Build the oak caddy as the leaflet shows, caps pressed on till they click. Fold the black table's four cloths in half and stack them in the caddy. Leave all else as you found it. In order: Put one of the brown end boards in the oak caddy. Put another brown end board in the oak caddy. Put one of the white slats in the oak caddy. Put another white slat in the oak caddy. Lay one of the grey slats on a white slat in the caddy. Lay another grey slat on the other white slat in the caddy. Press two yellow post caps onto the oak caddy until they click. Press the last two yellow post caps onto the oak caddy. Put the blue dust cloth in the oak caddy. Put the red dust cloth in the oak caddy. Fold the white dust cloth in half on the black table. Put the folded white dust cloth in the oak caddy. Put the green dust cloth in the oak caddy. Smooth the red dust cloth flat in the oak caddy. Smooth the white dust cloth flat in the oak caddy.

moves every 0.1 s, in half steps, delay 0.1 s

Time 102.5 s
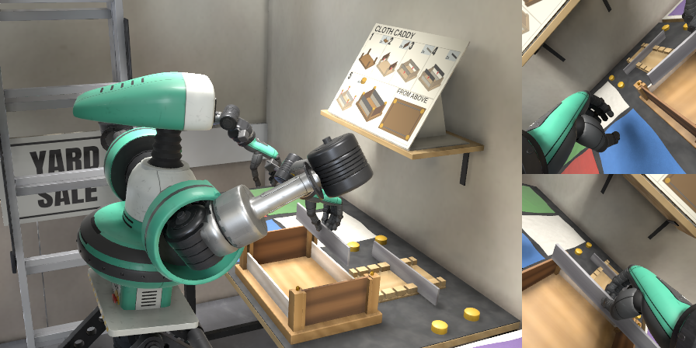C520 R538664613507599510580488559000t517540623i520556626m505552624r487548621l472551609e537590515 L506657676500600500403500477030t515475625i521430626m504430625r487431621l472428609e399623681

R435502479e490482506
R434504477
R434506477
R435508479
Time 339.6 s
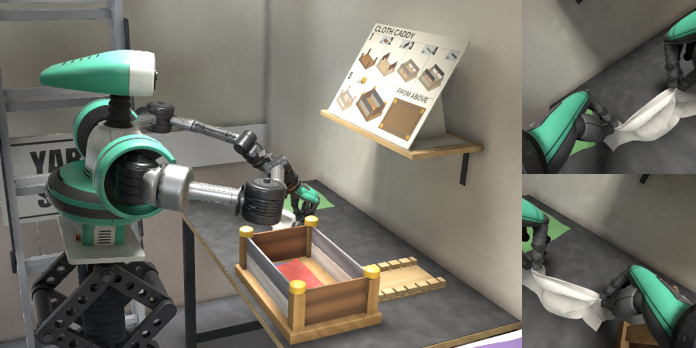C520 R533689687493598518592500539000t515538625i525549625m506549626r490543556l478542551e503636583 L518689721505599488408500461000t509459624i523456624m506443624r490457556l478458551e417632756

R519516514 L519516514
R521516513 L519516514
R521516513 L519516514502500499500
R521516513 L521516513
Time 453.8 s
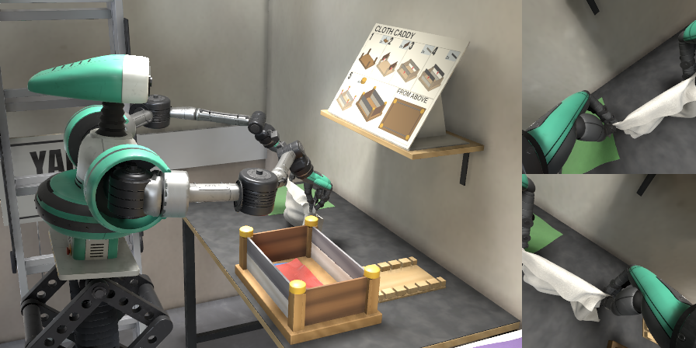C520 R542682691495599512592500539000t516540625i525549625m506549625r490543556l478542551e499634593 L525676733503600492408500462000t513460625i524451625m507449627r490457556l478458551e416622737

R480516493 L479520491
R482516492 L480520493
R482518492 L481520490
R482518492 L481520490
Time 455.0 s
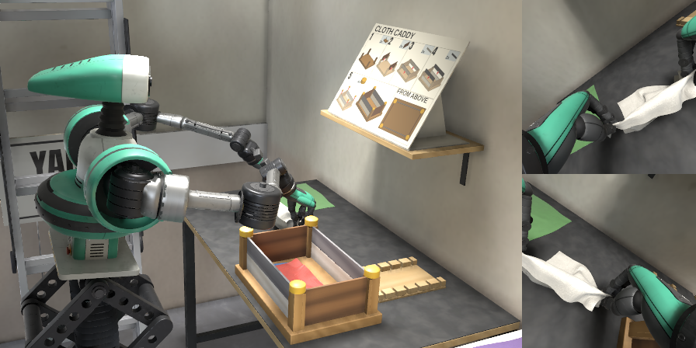C520 R530694686495599511592500539000t516540625i525549625m506549625r490543556l478542551e501639585 L512689727503600492408500461000t513460625i524451625m507449627r490457556l478458551e406626741

R482516492 L479518491
R482516492 L479518491
R481516490 L479518491
R479516491 L479518491
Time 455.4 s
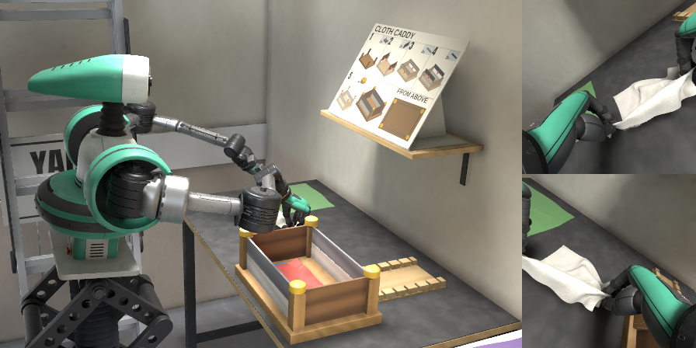C520 R526698685495599512592500539000t516540625i525549625m506549625r490543556l478542551e501641583 L508693725503600492408500461000t513460625i524451625m507449627r490457556l478458551e403627741

R480514493 L478516489
R480514493 L478516489
R482514492 L479518491
R482514492 L479518491
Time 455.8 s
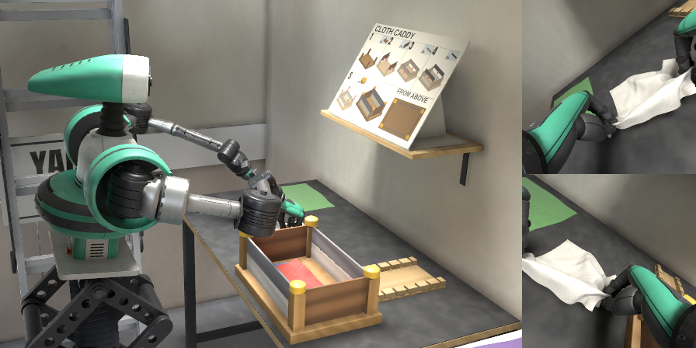C520 R522701683495599511592500539000t516540625i525549625m506549625r490543556l478542551e501643582 L503697723503600492408500461000t513460625i524451625m507449627r490457556l478458551e399628742

R481514490 L476516490
R479514491 L476516490
R479512491 L476516490
R480512493 L478516489
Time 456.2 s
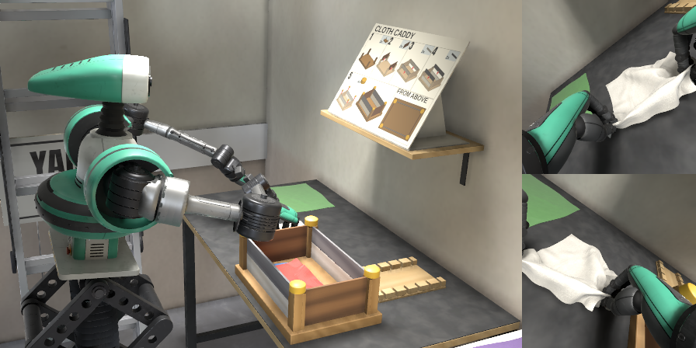C520 R518704681495599511592500539000t516540625i525549625m506549625r490543556l478542551e501645580 L498701721503600492408500461000t513460625i524451625m507449627r490457556l478458551e396630742

R480512493 L478516489
R479512491 L476514490
R481510490 L476512490e483496503
R479508491 L475514489
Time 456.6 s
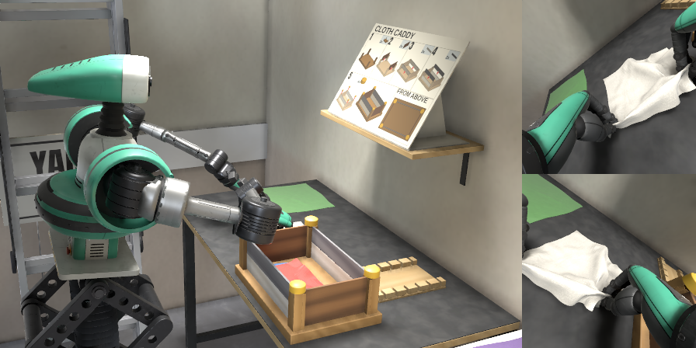C520 R513707679495599511592500539000t516540625i525549625m506549625r490543556l478542551e500646579 L493704719503600492408500461000t513460625i524451625m507449627r490457556l478458551e393631743

R479508491 L476512490
R482508492 L479510491
R485506494 L482508492
R489504497 L488506495
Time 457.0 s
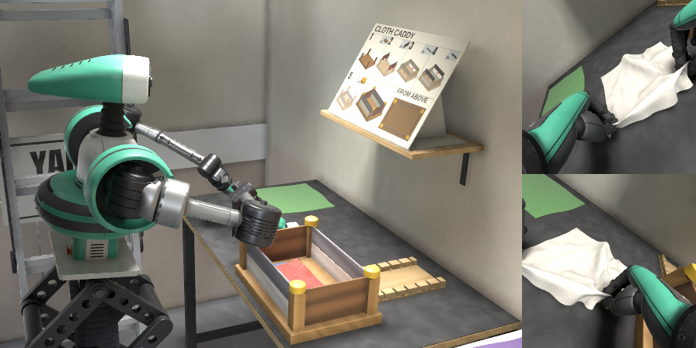C520 R509709677495599511592500539000t516540625i525549625m506549625r490543556l478542551e500647577 L488707717503600492408500461000t513460625i524451625m507449627r490457556l478458551e390631743

R494502497 L492504498
R496502497
hold
hold
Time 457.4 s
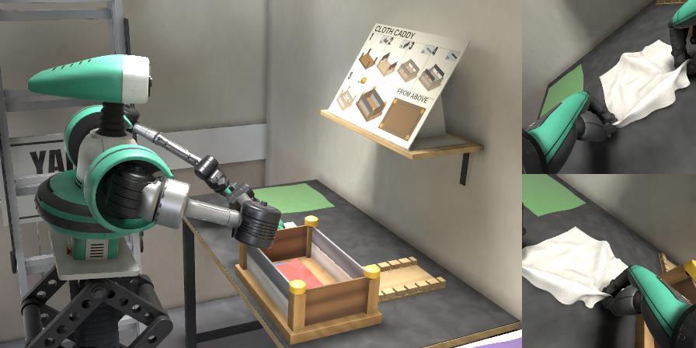C520 R507709677495599511592500539000t516540625i525549625m506549625r490543556l478542551e500648577 L486708716503600492408500461000t513460625i524451625m507449627r490457556l478458551e388631743

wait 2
L499500498
L499502498
R498502501
L500502500
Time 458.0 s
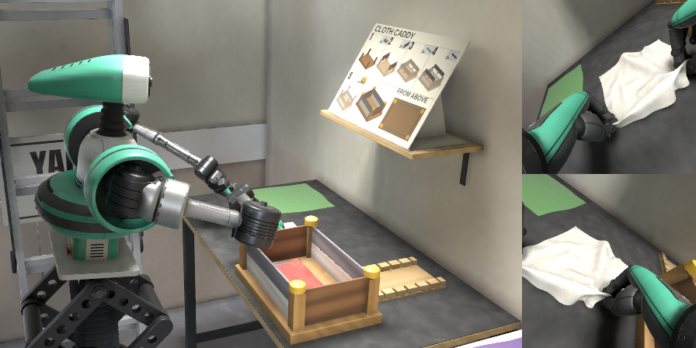C520 R507710677495599511592500539000t516540625i525549625m506549625r490543556l478542551e500648577 L486709716503600492408500461000t513460625i524451625m507449627r490457556l478458551e388631743

L500504500
R499502498
hold
R500502500
L500502500
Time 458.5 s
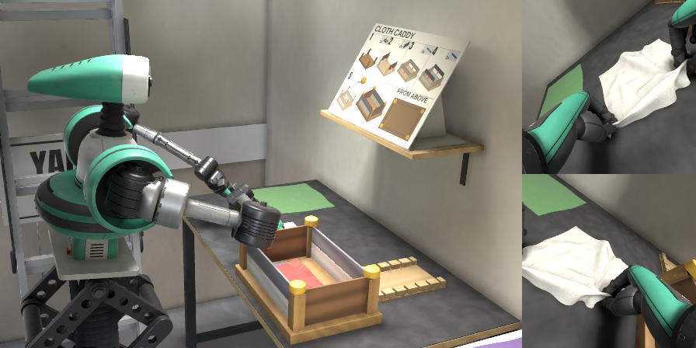C520 R507710677495599511592500539000t516540625i525549625m506549625r490543556l478542551e500648577 L486709716503600492408500461000t513460625i524451625m507449627r490457556l478458551e388631743

hold
hold
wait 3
R499502498t504536480i493484492m498484490r500500501 L499500498t506463480i495515492m498517488r500500501l500500501
R496502497t501512493i499502499m500503497r500499502l500500502 L496500497t503487493i499497499m499498496r500502503l501502502
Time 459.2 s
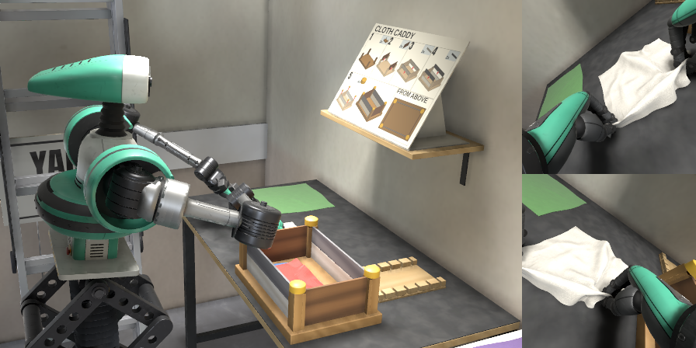C520 R507710677495599511592500539000t516540625i525549625m506549625r490543556l478542551e500648577 L486709716503600492408500461000t513460625i524451625m507449627r490457556l478458551e388631743

R494502497t499481500i501524502m500521500r500498505l501497505 L495500498t502518499i502476501m500479499r500502505l501502504
R494502497t499470500i500534501m500526501r500498508l501498504 L495498498t502530500i501471501m500476500r500502508l501502507
R495500498t498466500i499525499m500525501r500499507l501498506 L494498497t501534501i500472499m500475500
R495498498t499482499i497514498m500517500 L494498497t500518500i498485499m500485500
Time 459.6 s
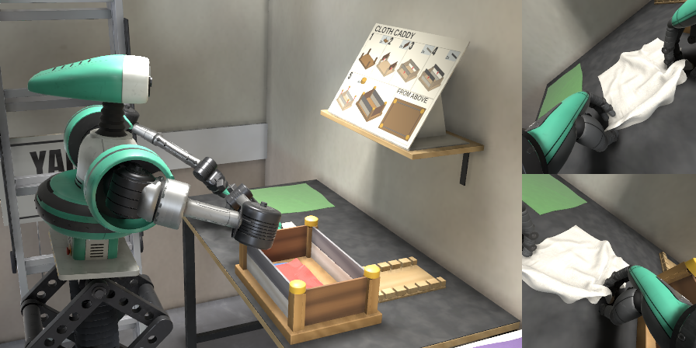C520 R506710676495599511592500539025t516528625i526569627m506566625r490540561l479540555e500648577 L485709716503600492408500461025t515471624i525432626m506432625r490460561l479461555e388631743

R494498497t500495500m500509500r500500502 L494500497i499494499m500493500r500500502l500500502
R494500497i499502500m500504500 L495500498
R494500497l500500501 L495500498t500499500
R495500498t500501500 L494500497i500501500
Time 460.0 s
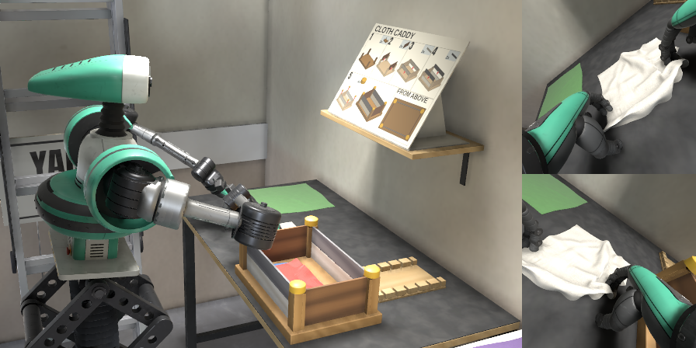C520 R505710676495599511592500539057t515511625i523583625m506583625r490540566l479539559e500648577 L484709715503600492408500461057t515489624i524417625m506417625r490460566l478461560e387631743

R495502498 L494500497
R494502497 L494500497
R494502497 L494502497
R495502498 L494502497
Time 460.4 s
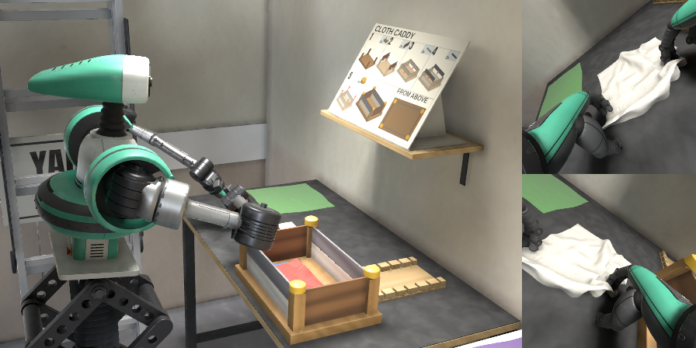C520 R503711675495599511592500539056t515511625i523582625m506583625r490540566l478539560e500648576 L483709715503600492408500461056t515489624i524418625m506417625r490460566l478461560e386632743

R495500498 L494502497
R494500497m500499500 L494502497
R494502497 L495502498
R494502497 L495502498
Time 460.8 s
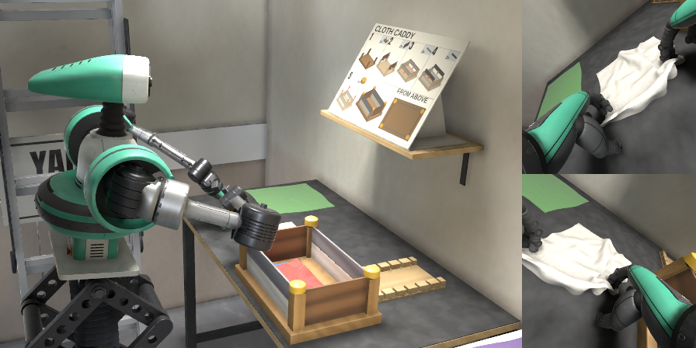C520 R502711675495599511592500539056t515511625i523582625m506583625r490540566l478539560e500649576 L481710714503600492408500461056t515489624i524418625m506417625r490460566l478461560e385632743

R492502498m500498501 L494502497
R492502498m500497501 L494502497
L494502497
R496502497m500494500 Lm500503499
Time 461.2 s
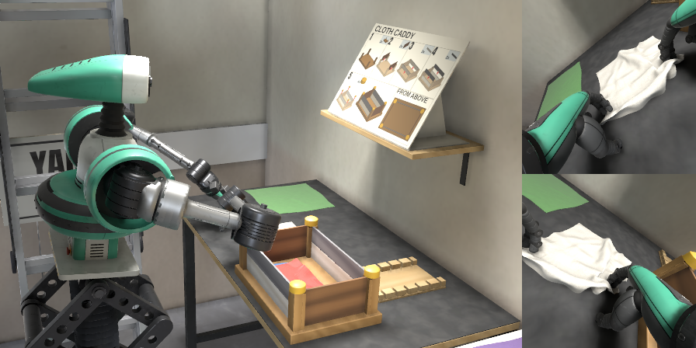C520 R501711674495599512592500539058t515511625i523582625m506586626r490540566l478539560e500649576 L480710714503600492408500461057t515489624i524418625m506415626r490460566l478461560e384632743

hold
Rm500494499 Lm500504499
Rm500494499 Lm500503500
hold
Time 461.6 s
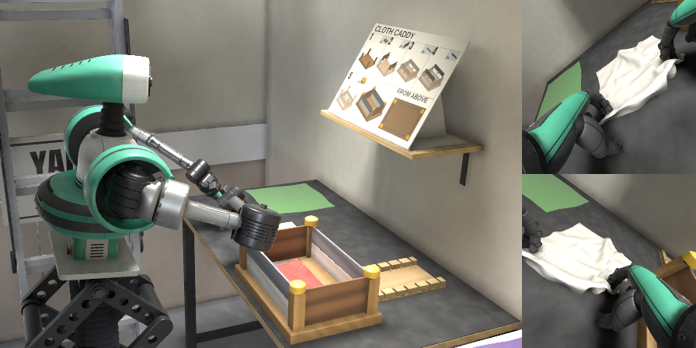C520 R501711674495599512592500539056t515511624i524582625m507583625r490540566l478539560e500649576 L480710713503600492408500461056t515489624i524418625m506417625r490460566l478461560e384632743

Lm500503501
hold
R498496501m499497500 L500498500
R498490501 L500490500m500503500
R498480501m499499500 L500478500
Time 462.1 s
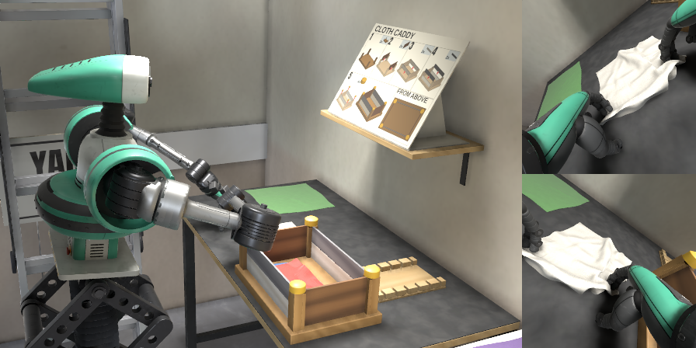C520 R501711674495599511592500539054t515511624i524582625m506579625r490540566l478539560e500649576 L480710713503600492408500461055t515489624i524418625m506418626r490460566l478461560e384632743

R500468500m500503500 L503466501m501500500
R500462500 L505460502m500498500
R500462500 L505458502
R501462502 L508460502497500499500
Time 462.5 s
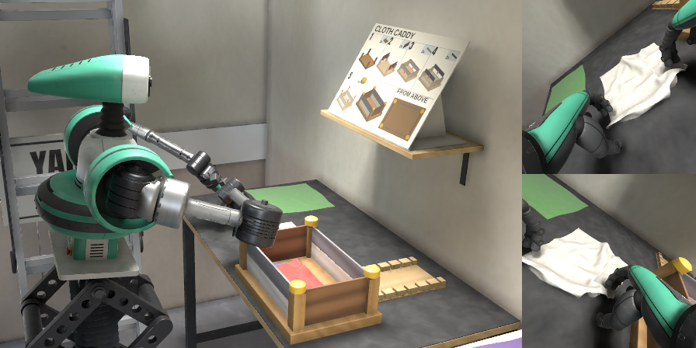C520 R501704674495599511592500539055t515511624i524582625m506581625r490540566l478539560e501646576 L481703714503600492408500461055t515489624i524418625m506419625r490460566l478461560e382630743

R502464503 L511462503
R507466505 L515466506
R516468507 L522468506
R521470509 L528468509
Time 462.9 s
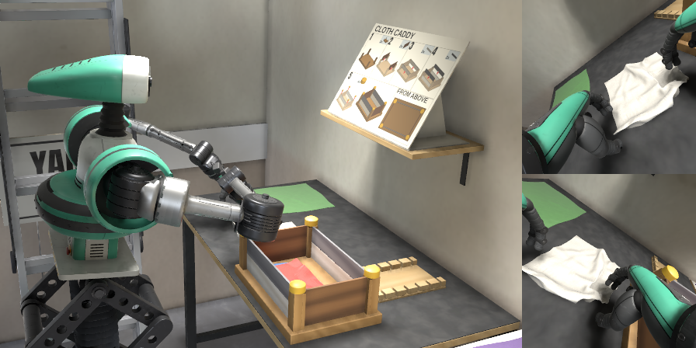C520 R502696675495599511592500539055t515511624i524582625m506582625r490540566l478539560e502643576 L483695715504600491408500461056t515489624i524418625m506418625r490460566l478461560e382629743

R526472510 L534472511
R533474514 L539474513
R537474516 L543476515
R538478515 L543478515499498498500
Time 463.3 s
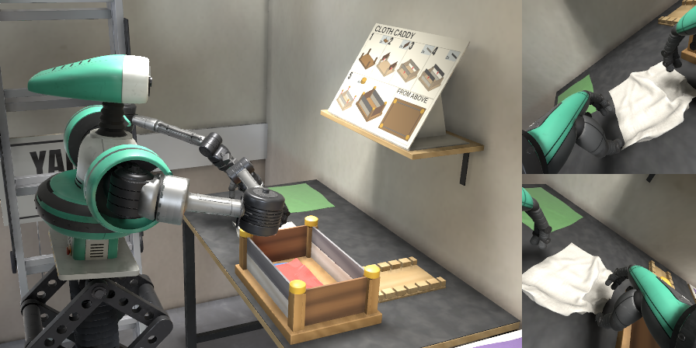C520 R508690678495599511592500539055t515511624i524582625m506582625r490540566l478539560e502640577 L491689717503600491408500461056t515489624i524418625m506418625r490460566l478461560e387628743

R535484513 L539484513e530488500
R526488510 L531490510
R517492506 L522492506
R509494504499500498500 L511496503
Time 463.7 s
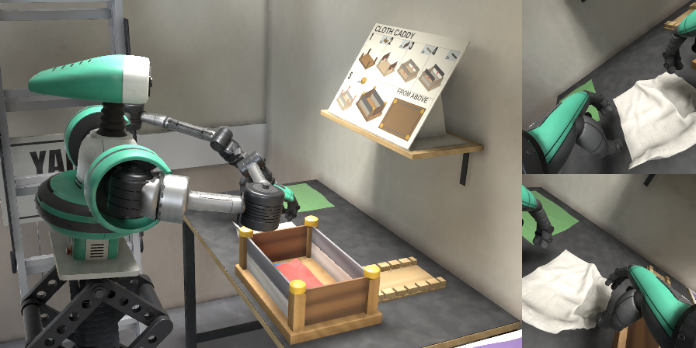C520 R515687680495599511592501539056t515511624i524582625m506582625r490540566l478539560e502637579 L499686720504599490408500461056t515489624i524418625m506418625r490460566l478461560e394626743

hold
hold
L500500500
hold
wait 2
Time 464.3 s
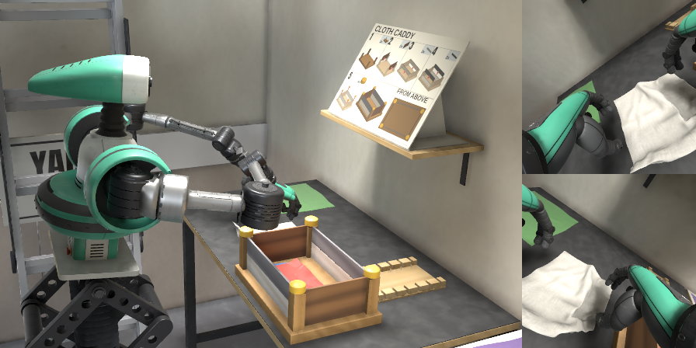C520 R516687681495599511592500539056t515511624i524582625m506582625r490540566l478539560e502637580 L500685720504599490408500461056t515489624i524418625m506418625r490460566l478461560e395626743

R503506498500502500500t500494500i500505500m500506500 L503504498500502500500t500505500i500495500m500495500
R508512498t500493500i500507500m500508500 L507510496499504498500t500507500i500493500m500493500
R511518496500504500500 L513518495497506499500
R514522497502508499500 L517522493500508500500
R516528496502508499500 L518528492499508498500
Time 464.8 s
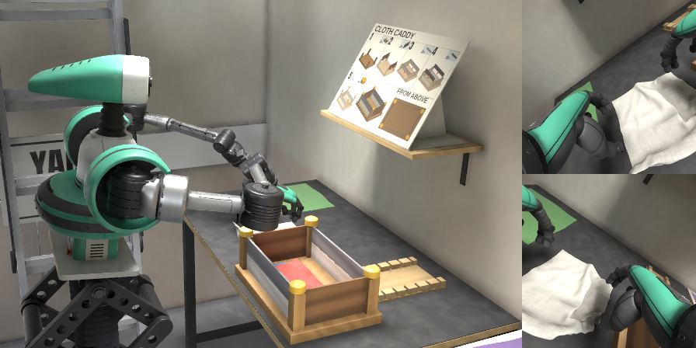C520 R517689680496599511593500537068t515506625i524589625m506589625r490540566l478539560e502638580 L502688719504599489407500463067t515494624i524412625m506412625r490460566l478461560e396626742

R516532496502506499500 L517532493499506498500
R513534495500506500500 L515532494499506498500
R511534496500506500500 L513532495
R508534498 L511534499500502500500
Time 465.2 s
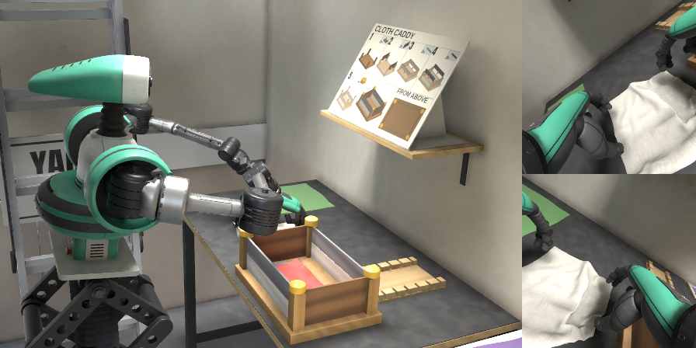C520 R520695680496599512594499533070t515505624i524589625m506590625r490540566l478539560e502641580 L505694718504599489405500467069t515495624i524411625m506411625r490460566l478461560e401629742

R506534499 L508536498500502500500
R504536500 L508536498
R503536498 L504534500
R503532498 L503530501
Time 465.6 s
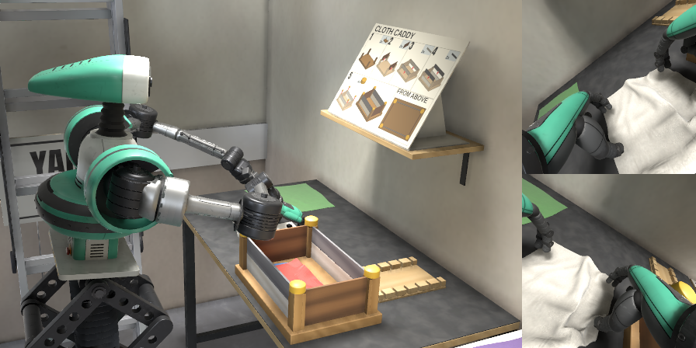C520 R522704679496599512595500531070t515505624i524589625m506590625r490540566l478539560e501644580 L508702717504599488405500469069t515495624i524411625m506411625r490460566l478461560e404632741

R500524500 L502526499
R500518500 L502518499
R500512500 L500512500
hold
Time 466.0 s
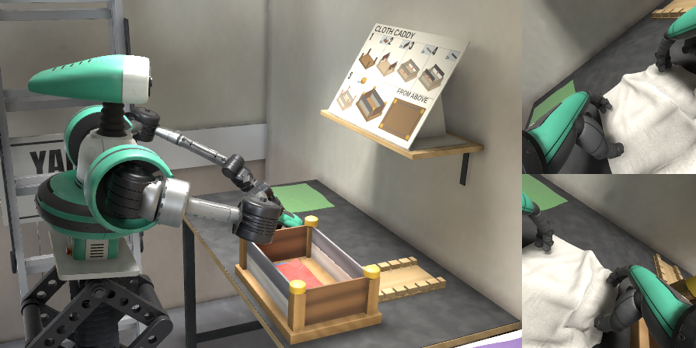C520 R523710679496599512595500531070t515505624i524589625m506590625r490540566l478539560e500646581 L508708717504599488405500469069t515495624i524411625m506411625r490460566l478461560e406634740

hold
hold
R499500498 L500500500
R500502500 L500502500
R500504500 L499504498
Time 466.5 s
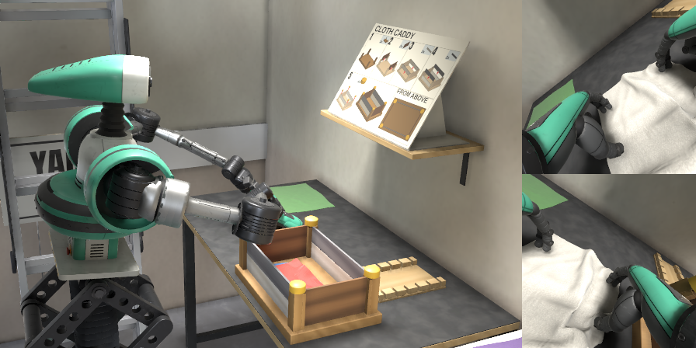C520 R523710679497599512595500531070t515505624i524589625m506590625r490540566l478539560e500647581 L508709717504599488405501469069t515495624i524411625m506411625r490460566l478461560e406634740

R500504500 L499504498
L499504498
R500504500 L500504500
Rm501500501 L502504499
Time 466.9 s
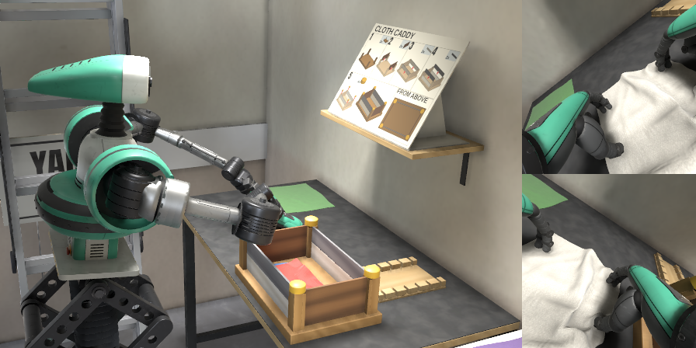C520 R523711679497599512595499531070t515505624i524589625m506589625r490540566l478539560e500647581 L508710717504599488405501469069t515495624i524411625m506411625r490460566l478461560e406635740

R500504500500500500500 L502504499
L500506500m500499500
R498504501
hold
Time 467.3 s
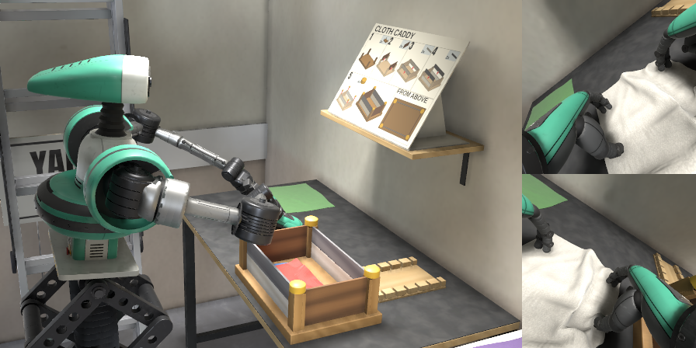C520 R523711679498599512595498531070t515504624i524589625m506589625r490540566l478539560e500647581 L508710717505599489405501469069t515495624i524411625m506412625r490460566l478461560e406635740

hold
L498504501m501498501
L497506506
L496506509m500497501
L497506511
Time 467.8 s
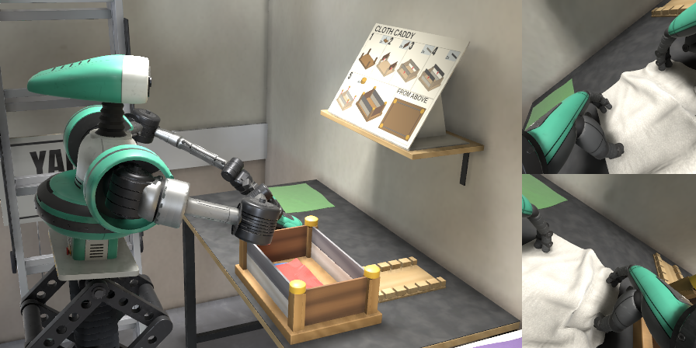C520 R523711679498599512595498531070t515504624i524589625m506589625r490540566l478539560e500647581 L508710718505599489405501470069t515496624i524411625m508412625r490460566l478461560e406635740

Rm500501500 L496508514
L495508516
L494508515
L494510515m498498501
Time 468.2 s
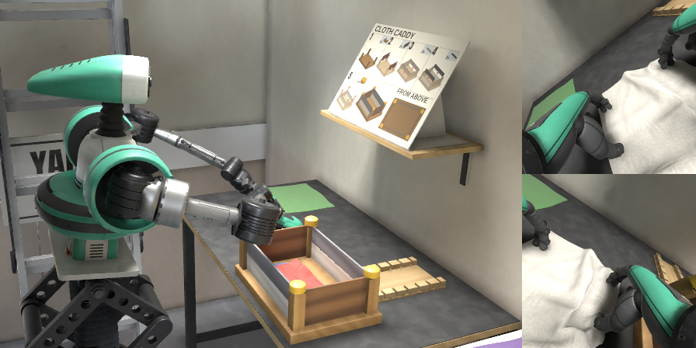C520 R523711679498599512595498531070t515505624i524589625m506590625r490540566l478539560e500647581 L508710719505599489405502470070t515496624i524411625m508411625r490460566l478461560e405635740

L494510517m497498501
L494510517m497499501
L493510516
Rm500500501 L493510516
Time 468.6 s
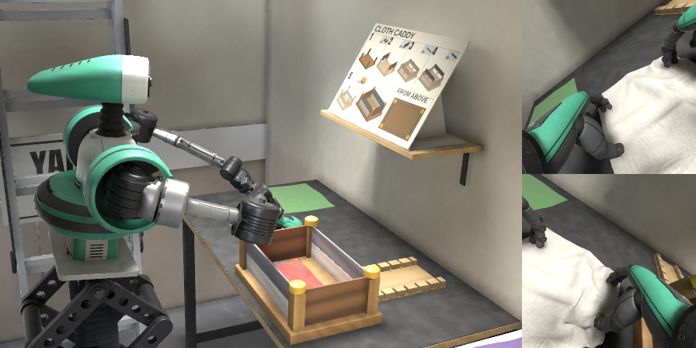C520 R523711679497599512595499531070t515505624i524589625m506590625r490540566l478539560e500647581 L507710721506599488405502470070t515496624i524411625m507409625r490460566l478461560e404635741

Rt500499500 L494510517m497500500
L494512517
L494510517t499500501m497501501
L492510518m497501501
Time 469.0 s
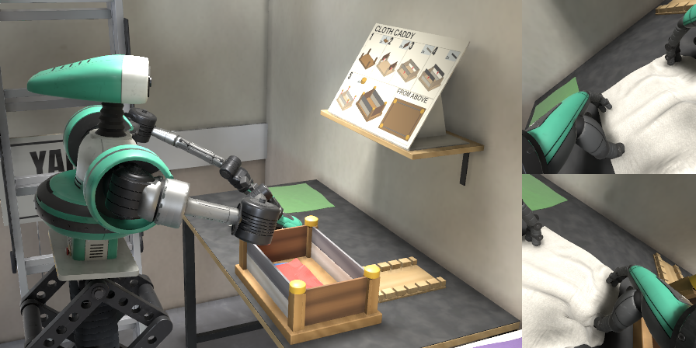C520 R523711679498599512595498531070t515504625i524589625m506590625r490540566l478539560e500647581 L507710723506599488405502470071t517496624i524411625m507409625r490460566l478461560e403635741

L493510516
Lt497500500m497502501
Lt498498500i500502500m500502500
Lt499493500i499505501m500505500r500500498l501499498
Lt499486499i499508500m500507499r500500497
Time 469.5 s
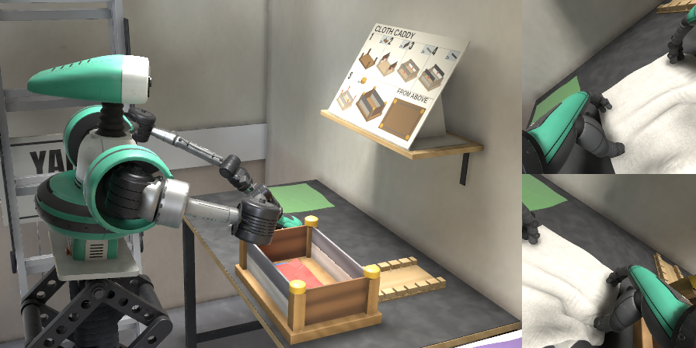C520 R523711679498599512595498531070t515504625i524589625m506589625r490540566l478539560e500647581 L506710725506599488405502470070t517496625i524412625m506409625r490460566l478461560e402635741

Lm500508499l501500497
Li500505500r500500497l501500497
L498510505t498492499i500504500m500507500r500500497
Lt498494500l500500498
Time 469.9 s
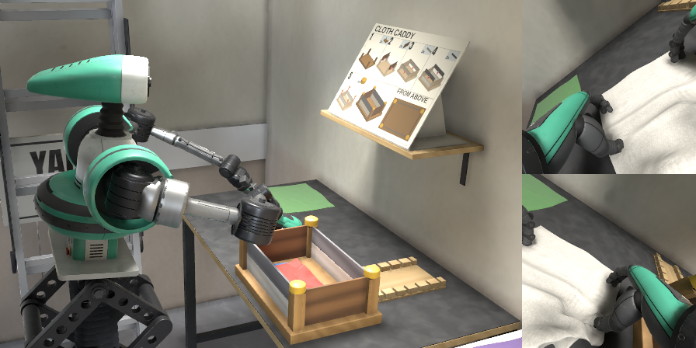C520 R523711679498599512595498531070t515504624i524589625m506590626r490540566l478539560e500647581 L506710725505599488405501470057t517489624i523420626m507414624r490460562l479460556e402634741

Rm501500500 Lt498496500r500499497l500500498
Lm499505501r500499498l500499498
Lt499498500r500499500l500499500
R500502500 L497508502i501500500l500500501
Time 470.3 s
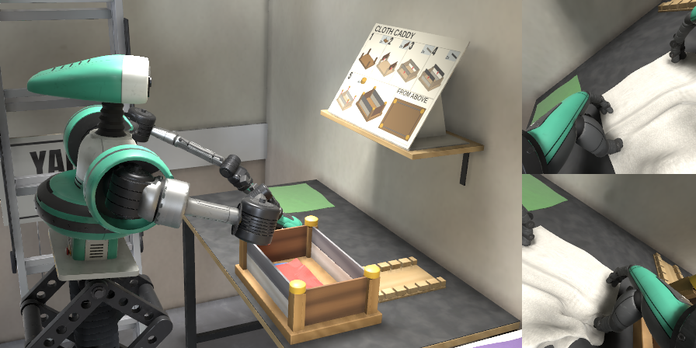C520 R523711679498599512595498531070t515504625i524589625m506589625r490540566l478539560e500647581 L506710725505599488405501470054t516488624i523422625m507416625r490459559l479460554e402634741

R500492500 L496498505t499499500r500500503l500501502
R500482500 L496488505l501501502
R500484500 L497488504r500500503l501500502
Rm499500500 Lt500499500i500501500m500502500
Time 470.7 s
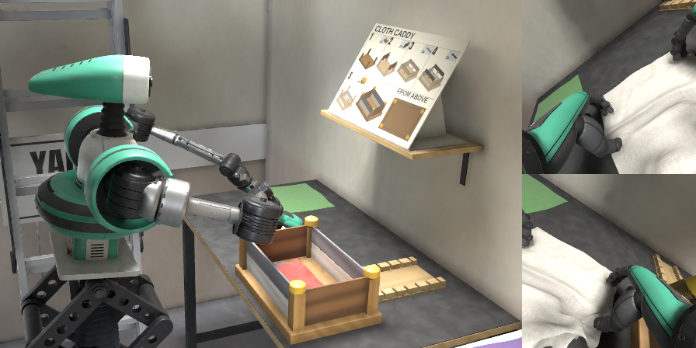C520 R523709679497599512595499531070t515504625i524589625m507590625r490540566l478539560e500646580 L506709726505599488405501469051t515487624i524422625m506419626r490459562l479461556e401634741

Lt500505500i500492500m500495500r500500502l500500502
Lt500509500i500488500m500491500r500500502
Lr500500502l500500502
hold
